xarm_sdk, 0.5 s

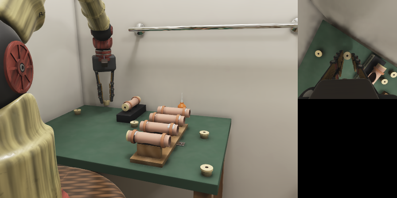R 831 -32 67, 10 2 -100, 20 -98 0, 28. Camera -233 -183 336, 97 -3 -26, -4 -100 -2
arm.set_servo_cartesian([831.5, -32.4, 67.0, 179.7, -5.7, 11.8])
arm.set_gripper_position(178)

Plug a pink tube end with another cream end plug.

arm.set_servo_cartesian([714.9, -65.2, 92.7, 179.8, 27.9, 33.3])
arm.set_gripper_position(127)
